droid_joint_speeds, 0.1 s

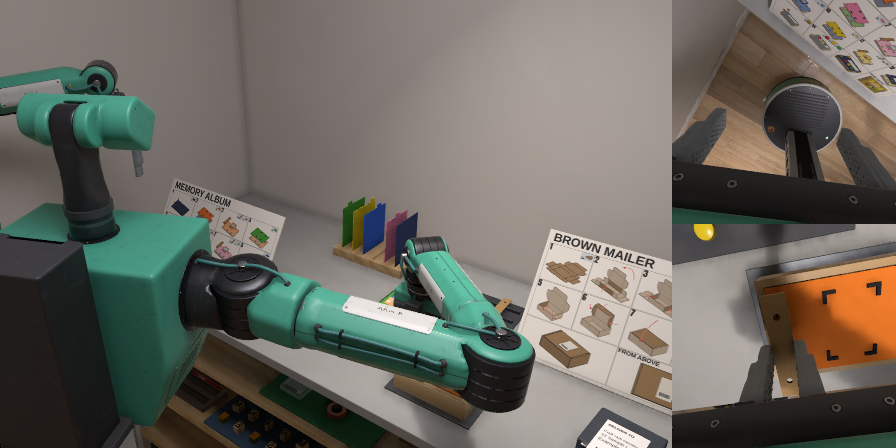R joints 101 103 -106 126 -95 87 47, 348 -519 102, -1 1 -100, -41 -91 0, 21. L joints 135 48 -104 113 -55 97 -116, 454 211 394, 0 0 -100, 0 -100 0, 110. Torso joints 592. Base. Camera -703 -574 893, 87 20 -44, 22 -98 0

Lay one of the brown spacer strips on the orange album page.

[-0.03, -0.02, -0.03, -0.01, -0.03, -0.06, 0.01, 0.90, 0.00, 0.00, 0.00, 0.00, 0.00, 0.00, 0.00, 0.00, 0.000, 0.000, 0.000, 0.00]
